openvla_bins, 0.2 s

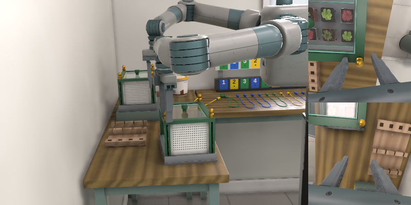R 20 -79 1697, 5 97 25, -100 5 3, 60. L 46 52 1380, 4 97 25, 25 24 -94, 60. Base. Camera 586, -5 -97 -25

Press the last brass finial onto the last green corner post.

128 128 128 128 128 128 119 128 121 126 128 128 128 120 128 128 128
